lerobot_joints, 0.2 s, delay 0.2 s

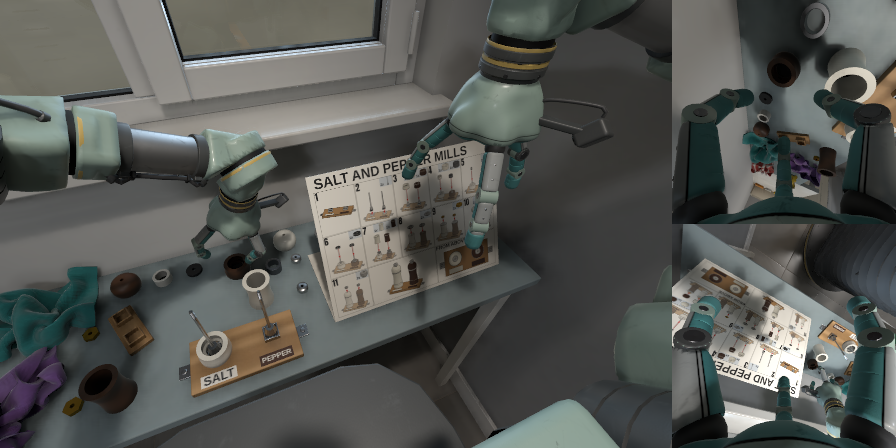R joints 120 63 -84 124 -113 139 103, 336 -303 333, 0 0 -100, 0 100 0, 142, tips 0 -82 147, 71 41 147, -71 41 147. L joints 107 0 -121 84 -113 88 -81, 559 21 126, 26 27 -93, -67 -64 -37, 77, tips 0 46 147, 40 -23 147, -40 -23 147. Torso joints 327. Base. Head -21 44. Camera 102 -32 585, 67 -26 -70, -36 -93 0
{"right_j1.pos": 119.6, "right_j2.pos": 63.1, "right_j3.pos": -83.7, "right_j4.pos": 123.9, "right_j5.pos": -112.8, "right_j6.pos": 139.1, "right_j7.pos": 103.4, "right_grip.pos": 100, "right_thumb_x.pos": 0.0, "right_thumb_y.pos": -81.8, "right_thumb_z.pos": 146.7, "right_index_x.pos": 70.7, "right_index_y.pos": 40.8, "right_index_z.pos": 146.7, "right_middle_x.pos": -70.7, "right_middle_y.pos": 40.8, "right_middle_z.pos": 146.7, "left_j1.pos": 107.4, "left_j2.pos": 0.3, "left_j3.pos": -121.4, "left_j4.pos": 84.2, "left_j5.pos": -112.9, "left_j6.pos": 88.2, "left_j7.pos": -81.5, "left_grip.pos": 54, "left_thumb_x.pos": 0.0, "left_thumb_y.pos": 46.0, "left_thumb_z.pos": 146.6, "left_index_x.pos": 40.2, "left_index_y.pos": -23.1, "left_index_z.pos": 146.6, "left_middle_x.pos": -40.3, "left_middle_y.pos": -23.2, "left_middle_z.pos": 147.1, "t1.pos": 326.8, "forward.pos": 0.0, "left.pos": 0.0, "turn_left.pos": 0.0, "pan.pos": -21.0, "tilt.pos": 44.1}

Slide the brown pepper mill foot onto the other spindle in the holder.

{"right_j1.pos": 119.6, "right_j2.pos": 63.1, "right_j3.pos": -83.6, "right_j4.pos": 124.0, "right_j5.pos": -112.7, "right_j6.pos": 139.1, "right_j7.pos": 103.6, "right_grip.pos": 100, "right_thumb_x.pos": 0.0, "right_thumb_y.pos": -81.8, "right_thumb_z.pos": 146.7, "right_index_x.pos": 70.7, "right_index_y.pos": 40.8, "right_index_z.pos": 146.8, "right_middle_x.pos": -70.7, "right_middle_y.pos": 40.8, "right_middle_z.pos": 146.8, "left_j1.pos": 99.5, "left_j2.pos": -4.0, "left_j3.pos": -124.2, "left_j4.pos": 72.7, "left_j5.pos": -114.4, "left_j6.pos": 86.0, "left_j7.pos": -79.9, "left_grip.pos": 54, "left_thumb_x.pos": 0.0, "left_thumb_y.pos": 46.1, "left_thumb_z.pos": 146.6, "left_index_x.pos": 40.2, "left_index_y.pos": -23.3, "left_index_z.pos": 146.6, "left_middle_x.pos": -40.2, "left_middle_y.pos": -23.4, "left_middle_z.pos": 147.0, "t1.pos": 326.8, "forward.pos": 0.1, "left.pos": -0.1, "turn_left.pos": 0.0, "pan.pos": -21.0, "tilt.pos": 44.1}
